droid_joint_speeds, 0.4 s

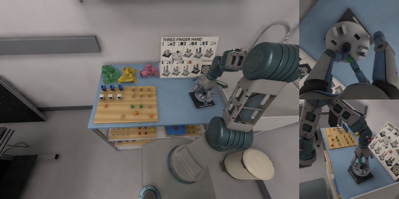R joints 60 -47 16 121 -4 37 -111, 497 -200 82, 12 3 -99, -19 98 1, 15, tips 0 -17 156, 99 0 156, 0 17 156, -97 0 156. Torso joints 591. Base. Head -2 57. Camera 9 161 730, 55 -2 -83, -3 -100 0

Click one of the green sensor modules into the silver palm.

[0.00, -0.01, -0.05, 0.01, 0.00, 0.04, 0.01, 0.91, 0.000, -0.058, 0.033, 0.000, 0.000, 0.000, 0.000, 0.093, 0.067, 0.000, 0.000, 0.000, 0.000, 0.000, 0.000, 0.000, 0.00, 0.00]
